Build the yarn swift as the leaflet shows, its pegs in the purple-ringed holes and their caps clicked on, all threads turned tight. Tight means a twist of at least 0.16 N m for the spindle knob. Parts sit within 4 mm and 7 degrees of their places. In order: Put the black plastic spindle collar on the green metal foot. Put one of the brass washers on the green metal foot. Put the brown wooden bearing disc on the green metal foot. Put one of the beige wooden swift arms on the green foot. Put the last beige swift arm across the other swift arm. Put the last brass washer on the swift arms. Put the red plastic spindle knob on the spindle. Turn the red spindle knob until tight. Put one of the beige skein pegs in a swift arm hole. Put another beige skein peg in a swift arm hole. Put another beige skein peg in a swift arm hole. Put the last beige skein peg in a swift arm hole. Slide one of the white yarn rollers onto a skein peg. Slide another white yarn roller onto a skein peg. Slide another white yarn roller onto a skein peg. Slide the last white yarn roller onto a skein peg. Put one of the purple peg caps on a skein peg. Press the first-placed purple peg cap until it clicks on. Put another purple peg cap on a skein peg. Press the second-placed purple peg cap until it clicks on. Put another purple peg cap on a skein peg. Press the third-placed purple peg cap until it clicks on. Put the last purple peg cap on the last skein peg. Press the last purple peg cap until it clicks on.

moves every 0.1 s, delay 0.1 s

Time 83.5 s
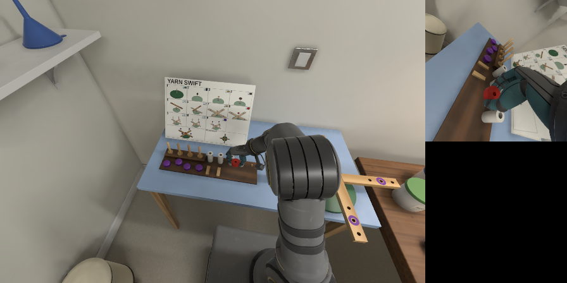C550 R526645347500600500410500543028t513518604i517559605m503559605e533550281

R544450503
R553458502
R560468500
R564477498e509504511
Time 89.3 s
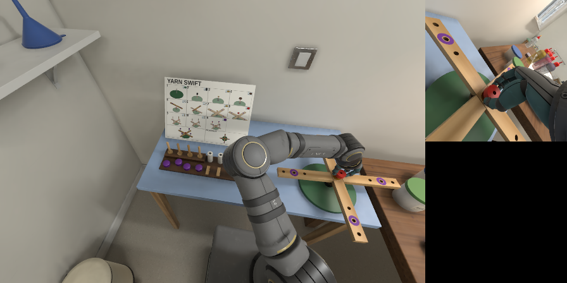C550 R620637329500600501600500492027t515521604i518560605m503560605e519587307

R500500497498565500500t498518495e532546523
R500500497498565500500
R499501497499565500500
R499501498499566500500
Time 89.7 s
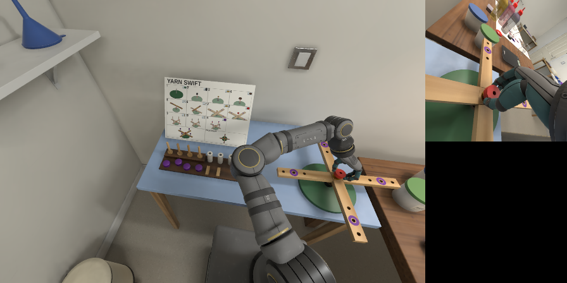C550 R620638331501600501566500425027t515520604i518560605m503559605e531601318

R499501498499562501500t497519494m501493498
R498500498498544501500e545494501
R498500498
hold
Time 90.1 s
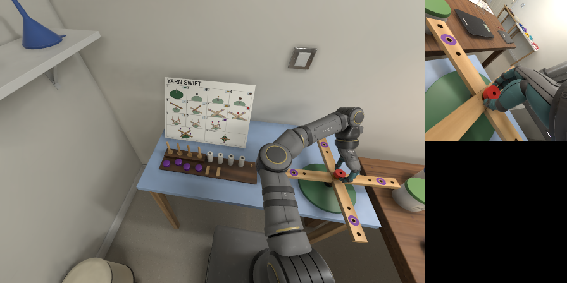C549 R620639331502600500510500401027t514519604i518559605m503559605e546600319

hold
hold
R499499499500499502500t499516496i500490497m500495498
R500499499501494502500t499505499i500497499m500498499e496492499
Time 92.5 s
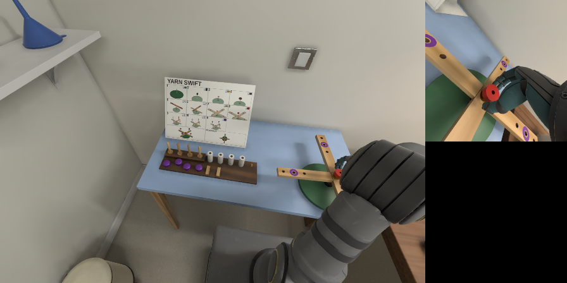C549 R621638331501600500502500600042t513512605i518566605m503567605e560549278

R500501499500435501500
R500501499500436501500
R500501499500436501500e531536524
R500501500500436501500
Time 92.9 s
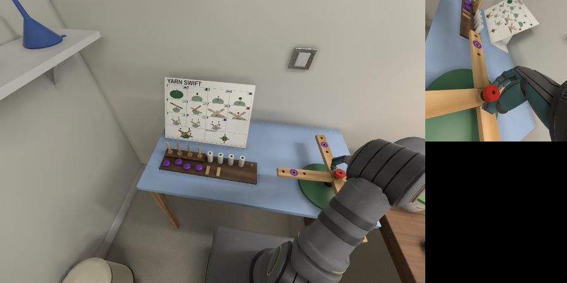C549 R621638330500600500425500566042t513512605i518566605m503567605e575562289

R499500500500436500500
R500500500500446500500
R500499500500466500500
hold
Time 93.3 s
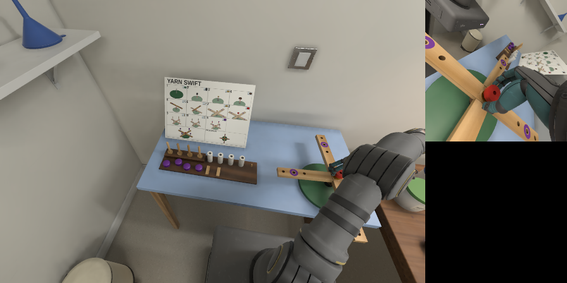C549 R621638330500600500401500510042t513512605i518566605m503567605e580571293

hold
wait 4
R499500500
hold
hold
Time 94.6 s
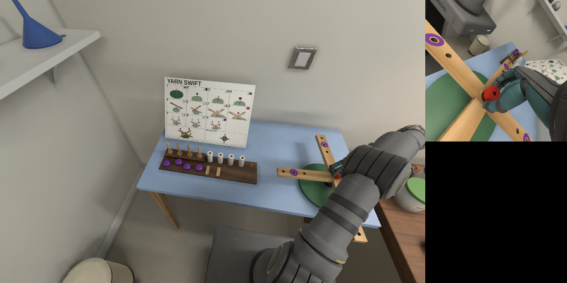C549 R620638330500600500400500504034t513516605i518563605m503563605e581572295

Rt500504500i500495500m500495500
Rt500504500i501500500m500497500
Rt500505499i500496499m500498499
Rt501513497i500491498m500496498
R500500500500502500500t501520494i499486496m500493497
R500500501500519500500i499487497
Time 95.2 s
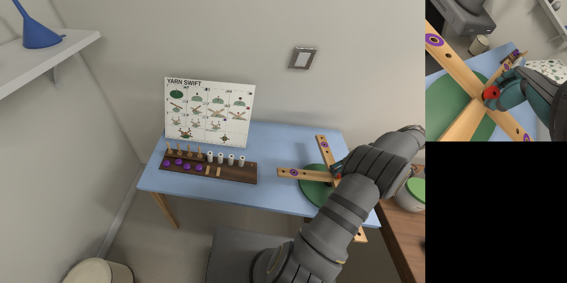C549 R620638330500600500400500504029t513519604i518561605m503561605e581572295

R500500501500540500500t501517495m501493498e490480490
R500499501500556500500t501513497i499490498m501494499
R500499501500563500500t501514497i500489498
R501499500500565500500t501516496m500493498
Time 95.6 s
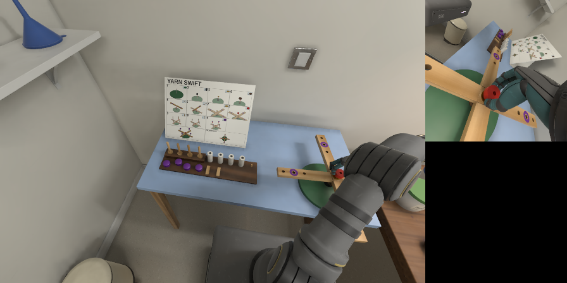C549 R620638331500600500417500556028t513519604i518560605m504560605e576564290

R501499500500565500500t501518495i499487497
R501500500500565500500t502520494i499486496m500492497
R501500500500565500500e463472475
R501500499500565500500m500492498
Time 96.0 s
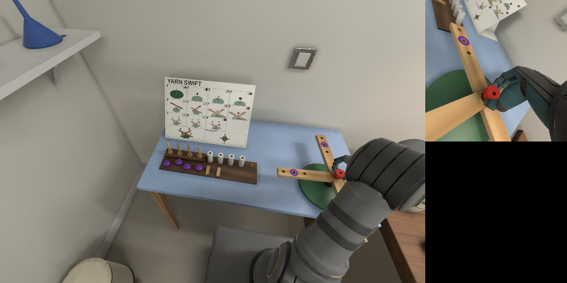C550 R620637329500600500479500598028t513519604i518560605m504560605e566551279

R501500499500564500500
R501500499500560500500
R501500498499555500500
R501501498499551500500
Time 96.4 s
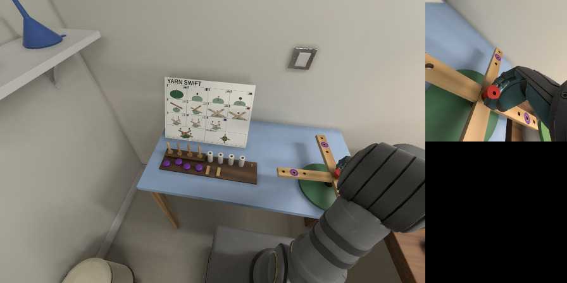C550 R620637329499600500543500590028t513520604i518560605m504561605e557546272

R501501499499548499500e461506524
R501501499499547499500
R501499499499549499500e433536562
R502498500499554498500
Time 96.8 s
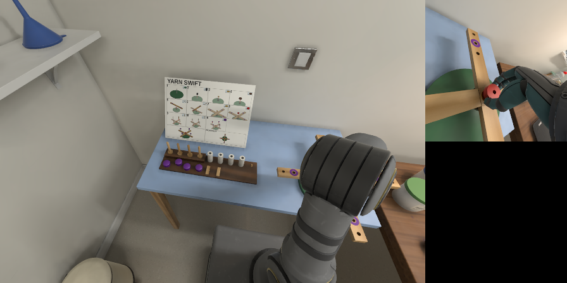C549 R620639331498600501590502544027t514521604i519561605m503560605e539551286

R502498500499559498500
R502498500498562498500t499518495i498485496
R501499500498564499500
R501499499498565500500
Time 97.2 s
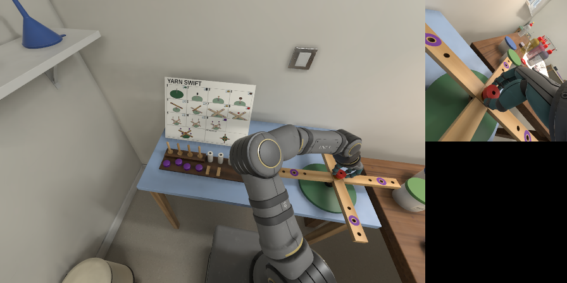C550 R621637328499600502599501485027t514520604i518560605m503559605e524569300

R501499499498565500500
R501499498498565500500
R500499498498565500500t502520494
R500499498499565500500
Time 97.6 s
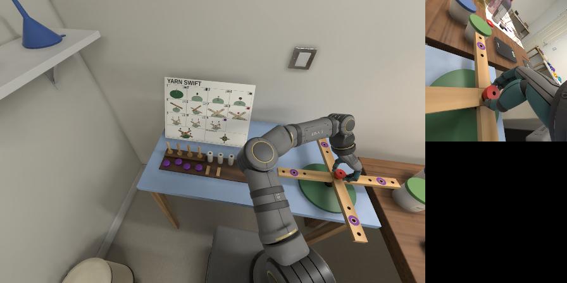C550 R621637329500600501561501420027t512519604i518559605m503559605e530588312

R500499498499556500500
R500499498499535501500e537509503
R500499499499516501500
hold
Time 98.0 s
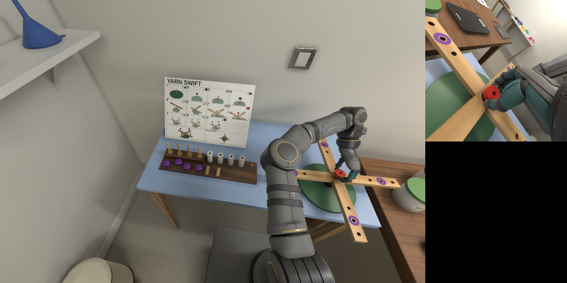C549 R620639330500600500504500400027t512519604i518559605m503559605e548595318

Rt504521494i499488497
Rt504515496i499491498m500495498
Rt502508498i499495499m500497499
R500499499500497500500t499501500i500499500m500499500
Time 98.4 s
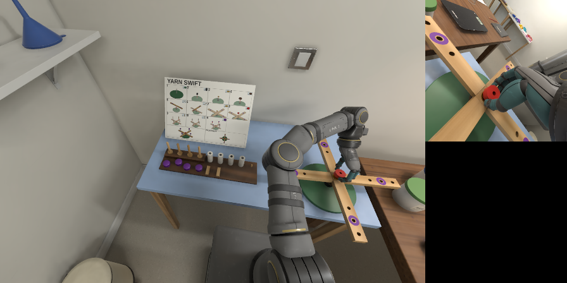C549 R620639331500600500504500400028t513519604i518559605m503559605e549595318

R500499499500487500500t499499500i500501500m500501500
R500499499500467500500t499499500i500502500m500502500
R500500500500450500500t499499500i500502500m500503500
R500500500500440500500t499498500i500502500m500503500e443485489
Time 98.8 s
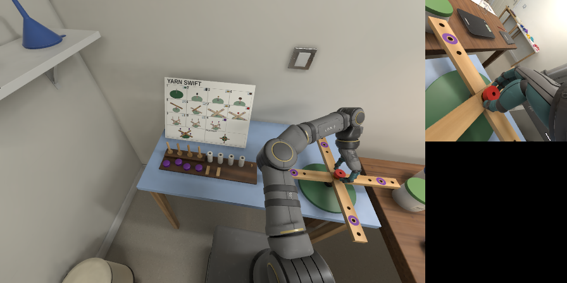C549 R621638330500600501534501406033t512516605i518561605m503561606e540593317

R500500499499436500500t500495500i500504500m500505500
R500499499499435499500i500504500
R500499499500435499500t501498500
R500500499500435499500m501501500
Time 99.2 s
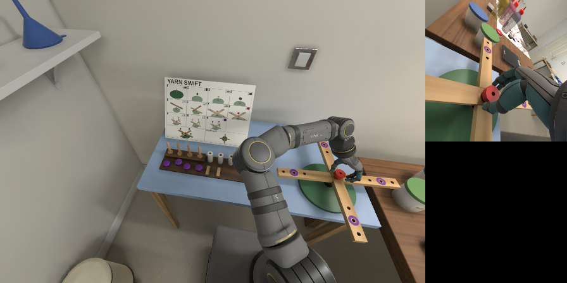C550 R621637328499600500590501456041t512512605i518565605m503566606e524582308

R500501499500436499500
R500501499500437499500
R500501499500441500500
R501500500500448500500
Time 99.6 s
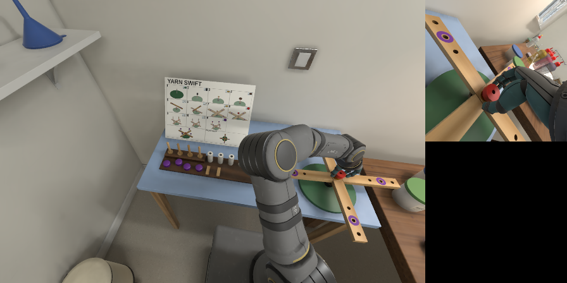C550 R620638328499600500596501529041t513512605i518566605m504566606e533555289

R501499501501455499500e562463440
R501497502501459499500
R501496501501458499500
R501495501501455499500
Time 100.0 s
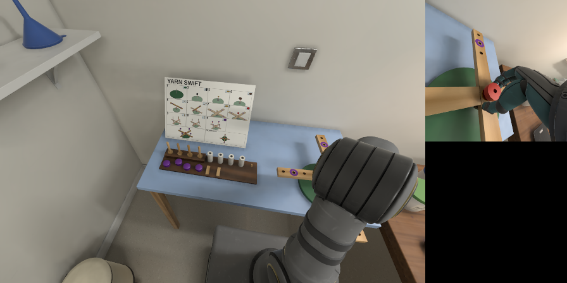C549 R620640330499600499574501568041t513512605i518566605m504566606e548547278

R501496501501450500500
R501498502501444500500
R501500502501439500500
R501500501501437500500
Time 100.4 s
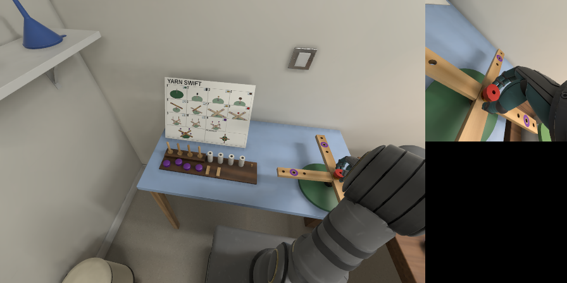C549 R621638331500600499513500599041t513512605i518566605m504566606e561549276

R500501500501436500500
R500501499500436501500
R500501499500435501500e534533527
R500500499500436501500
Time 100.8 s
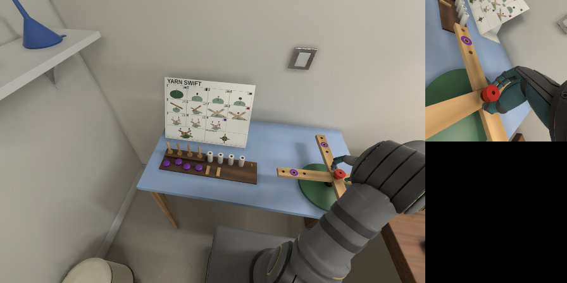C549 R621638331501600500449500586041t513512605i518566605m504566606e570555283

R499500500500436501500
R499500500500436500500
R500500500500444500500
R500500500500464500500
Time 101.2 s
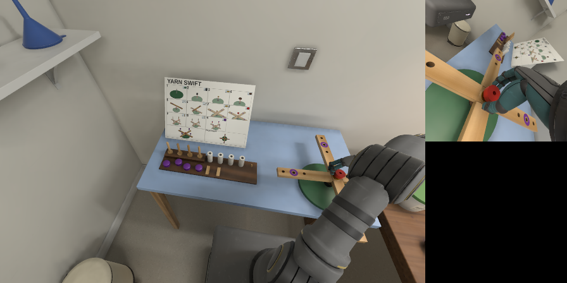C549 R620639330500600500402500518041t513512605i518566605m504566606e581570292

hold
hold
hold
Rt500502500i500498500m500498500
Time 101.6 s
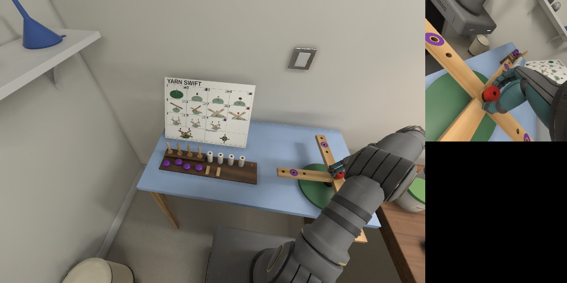C549 R620639330500600500400500503041t513512605i518566605m504566606e582572293

Rt500506500i500495500m500494500
hold
Rt500505500i500495500m500494500
Rt500505500i500495500m500499500
Rt500499500i500495500
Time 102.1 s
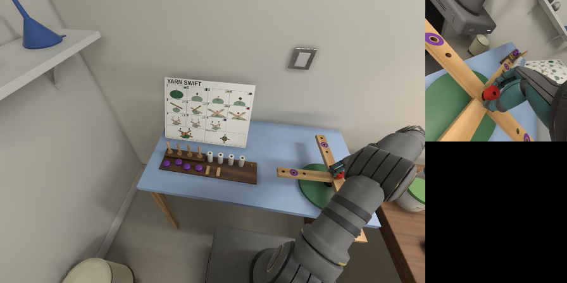C549 R620639330500600500400500504031t513517605i518560606m504561606e582572293

Rt500506498i499497499m500496498
Rt501514497i499492498m500493498
R501499500500501500500t501517496i499490498m500493498
R501499500500517500500t501514497i500492498
R500499500500538500500t501513497e490481490
R500499500500555500500t501514497i500491497
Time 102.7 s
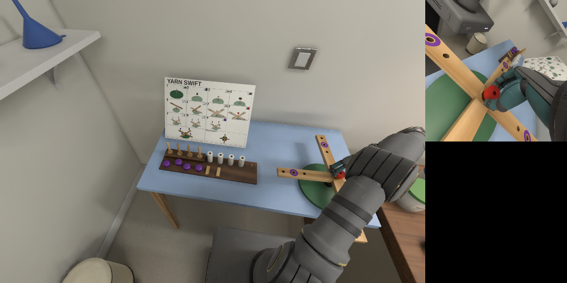C549 R620639330500600500401500514028t512519604i518560605m504560605e582572293

R500499500500563500500t502513497i499491498
R501499500500565500500
R501499500500565500500t502515496i499490498
R501499500500564500500t502517496i499488497m500493498
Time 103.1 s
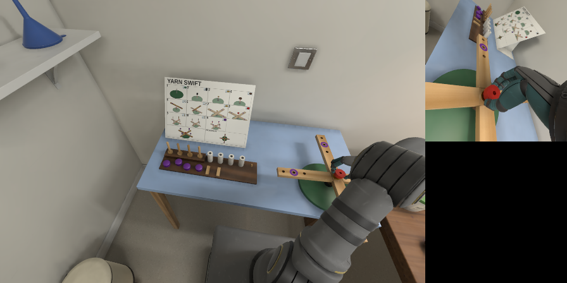C549 R620639331500600500436500576028t513519604i518560605m504560605e575561287

R501499500500564500500t501518495i499487497m500492498
R501499500500565500500
R501499499500564500500
R501499499500559500500
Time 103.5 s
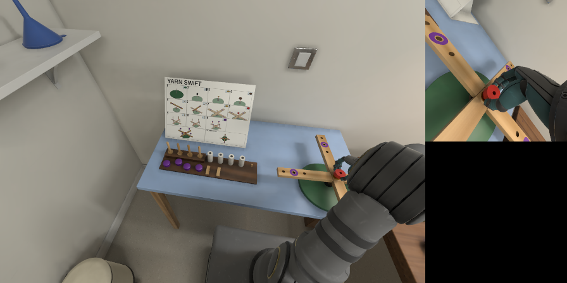C549 R620639331500600500507500600027t513519604i518560605m503559605e563550278

R501500499499553500500
R501500498499548500500e475496500
R501500499499545499500
R501501499500542499500e462507528
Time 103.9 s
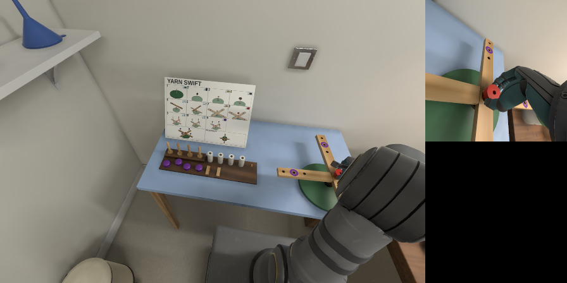C549 R620639330499600500570501571027t513520604i518561606m503560606e552546274

R501500499499542499500e453516542
R502500499499548499500
R502499499498555499500
R502498499498561498500
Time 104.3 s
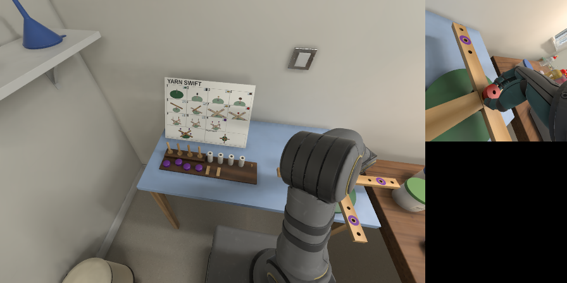C549 R620639331498600501597501524027t514520604i518560605m503559605e533556291

R501498499499564499500
R501498499499565499500
R501499499498566500500
R501499499498566500500
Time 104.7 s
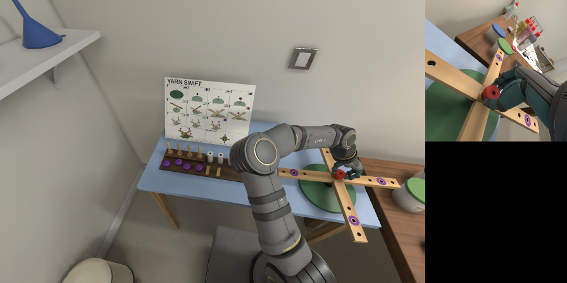C550 R621637328499600502592501460027t514519604i518559605m503558605e524574303

R501499498498566500500
R501499498498565500500
R500499498498564501500
R500499498498548501500
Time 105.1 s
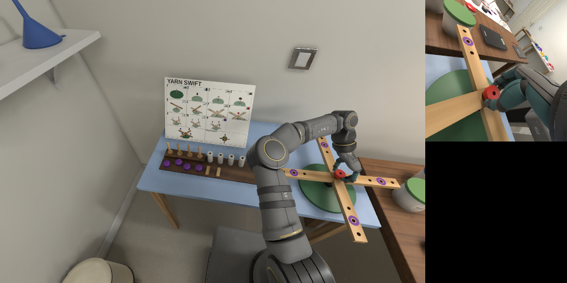C550 R621637329501600501528501404027t512519604i518559605m503559606e542589314

hold
hold
R500499498499502501500t502518496i499489497m501495498
Rt502518495
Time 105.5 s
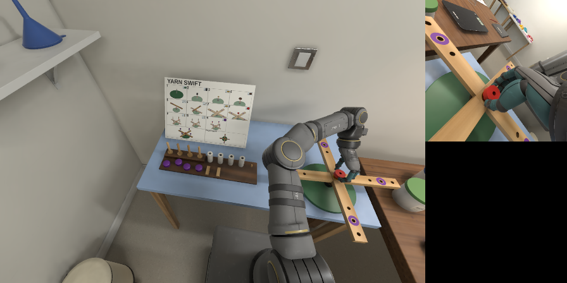C550 R620639330501600501504500400027t512519604i518559605m503558606e548592317

Rt502517496i499490497
R500499499499499501500t501507498i500496499m500498499
R500499499499496501500t500500499i500501500m499500500
R500499499500480501500t500499500i500502500m500501500e480500500
R500500499500460500500t500499500i500502500m500502500
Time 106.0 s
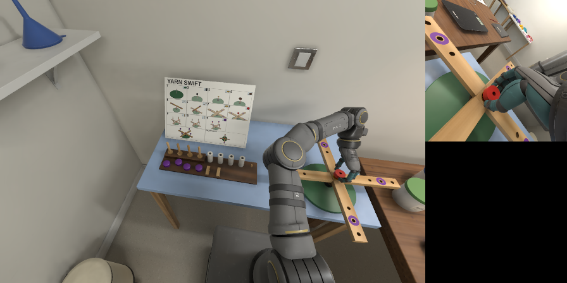C549 R621639330500600500506500400030t512516604i518559605m503559605e547592317

R499499500500444500500t500499500i500502500m500503500
R499499500499437500500t500497500i500504500m500505500
R500499499499435500500t500495500i500505500m500506500
R500500499499435499500
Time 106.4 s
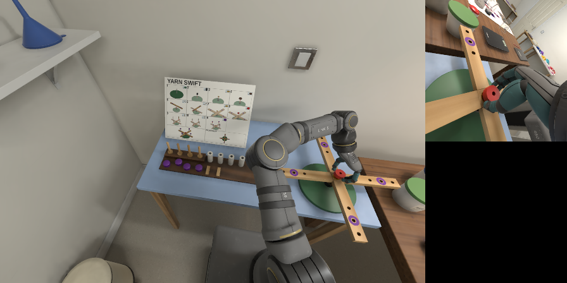C550 R621637328499600501565501424036t512514604i518563605m503563606e530583310

R500501499500435499500t501499500
R500501499500436499500
R500501499500436500500
R501501499500436500500
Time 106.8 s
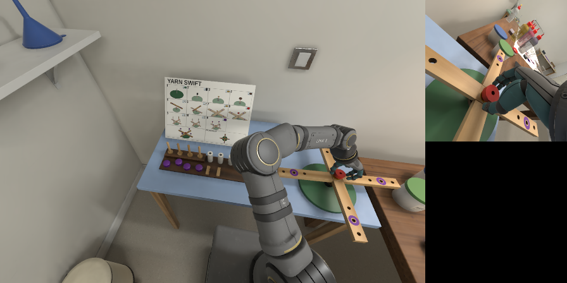C550 R621637328499600500598501482042t512512604i518566605m503567606e525569301

R501500500500444499500
R501499501501454499500
R500497502501462499500
R501497502501465500500
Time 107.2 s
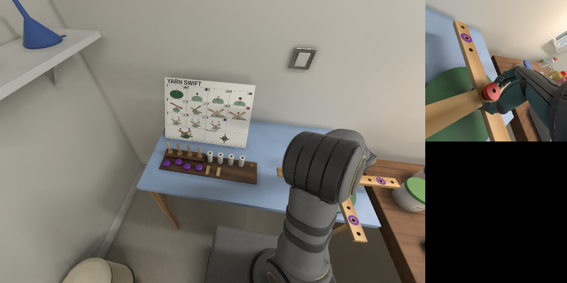C549 R620640330499600499586501552042t513512604i518566605m503567606e547548278

R501496501501464500500e531494473
R501496501501461500500
R500497502501457500500
R501499502501450500500
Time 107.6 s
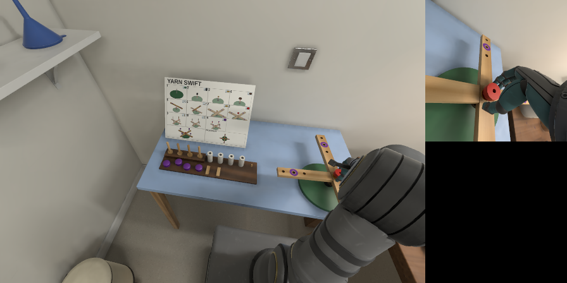C549 R620639330499600499556501583042t513512604i518566605m503567606e557546271

R501500501501443500500
R501500501501438500500
R501500500501436500500
R501500500501436500500
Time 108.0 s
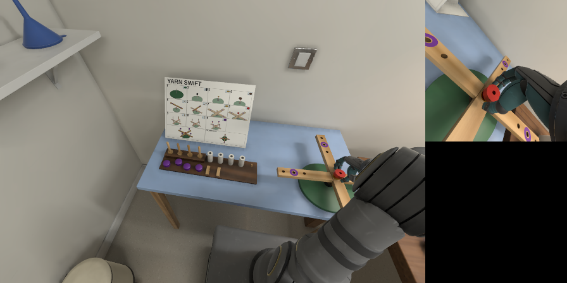C549 R620639331500600500492500600042t513512604i518566605m503567606e567552277

R500500499500436501500
R500500499500435501500
R499500499500435501500
R500500500500436500500
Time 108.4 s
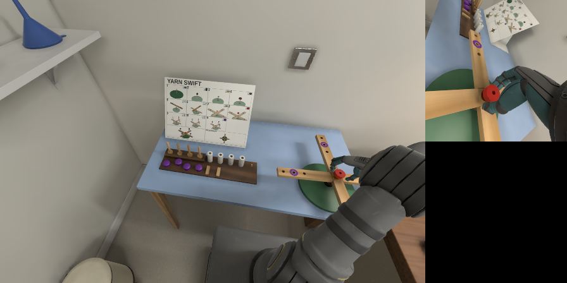C549 R620639331500600500425500566042t513512604i518566605m503567606e579562285

R500500500500439500500
R500500500500456500500
R499500500500476501500
hold
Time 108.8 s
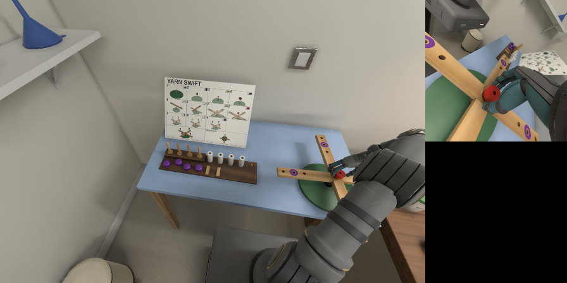C549 R620639330500600500401500510042t513512604i518566605m503567606e584570290

hold
hold
Rt500503500i500498500m501497500
Rt500506500i500495500m501494500
hold
